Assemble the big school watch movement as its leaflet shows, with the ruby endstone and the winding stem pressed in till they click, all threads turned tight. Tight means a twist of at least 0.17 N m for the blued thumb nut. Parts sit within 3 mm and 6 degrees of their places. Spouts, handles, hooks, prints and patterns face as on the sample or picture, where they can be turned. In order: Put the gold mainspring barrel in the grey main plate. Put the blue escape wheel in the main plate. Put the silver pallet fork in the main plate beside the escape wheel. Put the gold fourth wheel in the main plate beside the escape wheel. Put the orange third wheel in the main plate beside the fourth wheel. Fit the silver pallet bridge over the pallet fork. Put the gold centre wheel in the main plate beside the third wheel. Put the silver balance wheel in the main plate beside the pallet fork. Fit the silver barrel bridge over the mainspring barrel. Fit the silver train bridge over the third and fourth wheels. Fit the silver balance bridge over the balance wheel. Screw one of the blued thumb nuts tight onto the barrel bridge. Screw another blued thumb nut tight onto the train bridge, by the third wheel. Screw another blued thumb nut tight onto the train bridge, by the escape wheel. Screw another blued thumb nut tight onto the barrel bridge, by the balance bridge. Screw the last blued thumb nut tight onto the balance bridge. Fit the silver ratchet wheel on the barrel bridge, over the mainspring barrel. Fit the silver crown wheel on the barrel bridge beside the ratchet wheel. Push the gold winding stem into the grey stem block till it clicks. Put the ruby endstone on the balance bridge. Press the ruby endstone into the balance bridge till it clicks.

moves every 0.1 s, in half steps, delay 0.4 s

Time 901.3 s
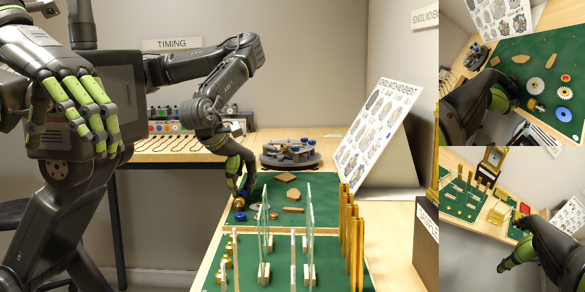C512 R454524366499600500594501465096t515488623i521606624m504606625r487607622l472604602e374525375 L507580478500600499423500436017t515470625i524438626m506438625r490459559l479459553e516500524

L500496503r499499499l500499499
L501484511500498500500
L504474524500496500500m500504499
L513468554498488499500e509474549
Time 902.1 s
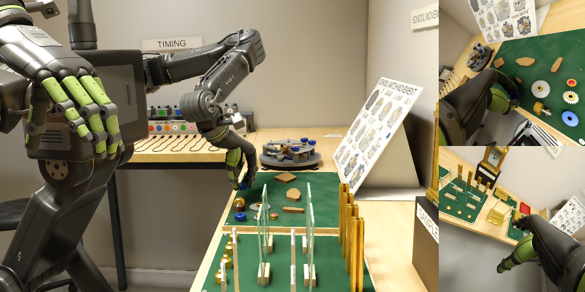C512 R454525365499600500594501465096t515488623i521606624m504606625r487607622l472604602e374525375 L508576481500600499424500435017t515469624i524438626m507438625r490458557l478458551e516498527

L527470600500478500500e493482600
L528472602500478500500e487488605
L529476604502476501500e481496606
L529478604503476500500e475500601
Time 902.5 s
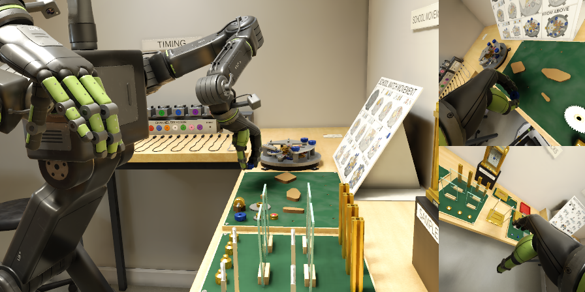C512 R454524366499600500594501465096t515488623i521606624m504606625r487607622l472604602e374525375 L515568505501600499438500421017t515469624i524438626m507438625r489458556l478458551e517487551

L529482604501476498500e468504600
L528486605500476500500e461512599
L528490605500476500500e457518594
L531494605501476498500e457532588
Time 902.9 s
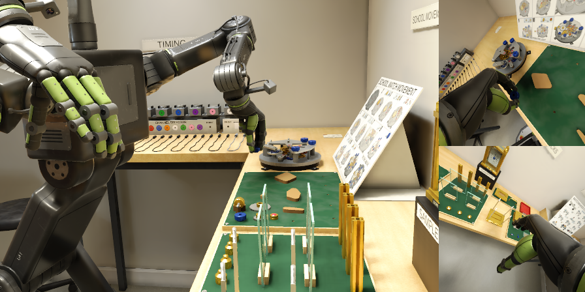C512 R454524366499600500594501465096t515488623i521606624m504606625r487607622l472604602e374525375 L521563527500600500453500412017t515469624i524438626m507438625r489458556l478458551e512486574

L529496604501476498500
L528500605502476501500
L529502604501476498500
L531504605501476498500
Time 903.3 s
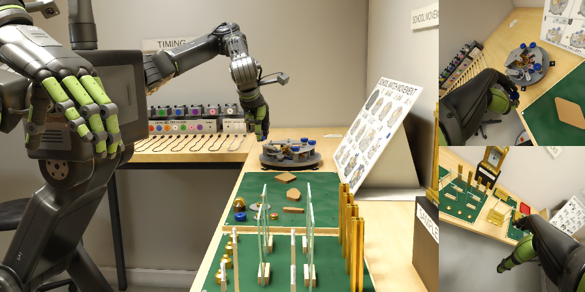C512 R454524366499600500594501465096t515488623i521606624m504606625r487607622l472604602e374525375 L528560550501600500470500405017t515469624i524438626m507438625r489458556l478458551e503490596

L529506604501478498500
L525514587501480498500
L520524568501484498500
L511528537
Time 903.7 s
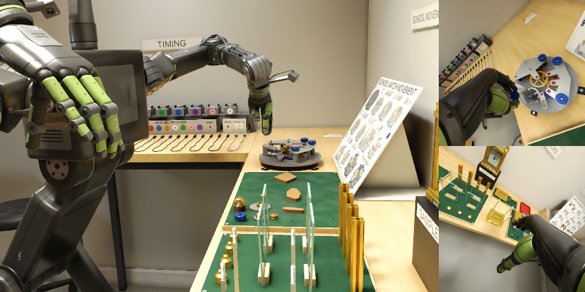C512 R454524366499600500594501465096t515488623i521606624m504606625r487607622l472604602e374525375 L535561573501600500488500401017t515469624i524438626m507438625r489458556l478458551e492499611

L503526513
L500514500
hold
L500498500500498500500
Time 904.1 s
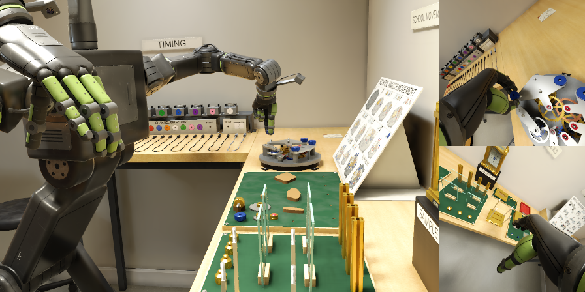C512 R454524366499600500594501465096t515488623i521606624m504606625r487607622l472604602e374525375 L539566587501600500499500400017t515469624i524438626m507438625r489458556l478458551e486505616

hold
L499498502500500500500
L498500499
L498504499
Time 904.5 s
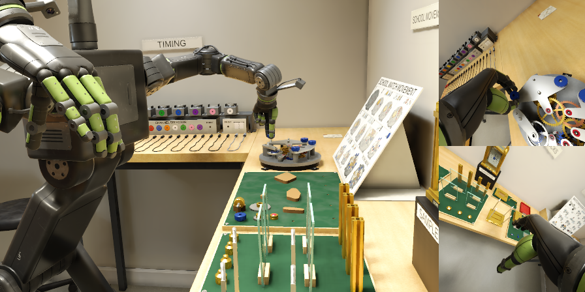C512 R454524366499600500594501465096t515488623i521606624m504606625r487607622l472604602e374525375 L539568587501600501499501400017t515469624i524438626m507438625r489458556l478458551e487505616

L498506499
L498506499
L500506500
L499504502
hold
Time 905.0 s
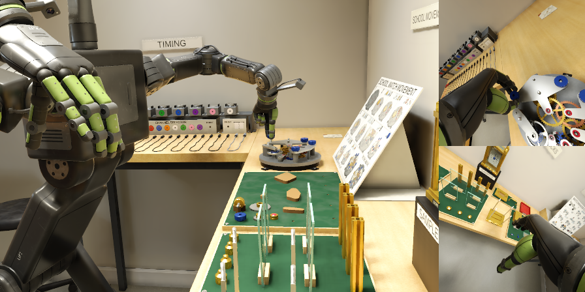C512 R454524366499600500594501465096t515488623i521606624m504606625r487607622l472604602e374525375 L539568587501600501499501400017t515469624i524438626m507438625r489458556l478458551e487505616

hold
hold
L500500500
hold
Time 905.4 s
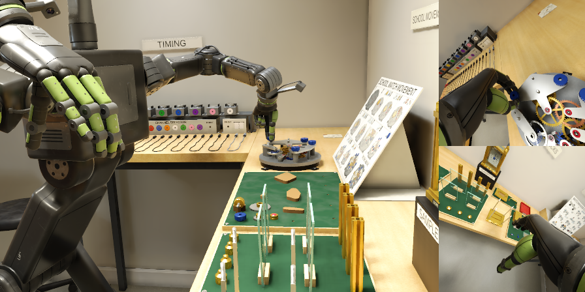C512 R454524366499600500594501465096t515488623i521606624m504606625r487607622l472604602e374525375 L539570587501600501499501400017t515469624i524438626m507438625r489458556l478458551e487506616

L499500502
hold
hold
L500498500500520500500t502489498i500506499m499505498r500499499
L500498500500542500500e471526523
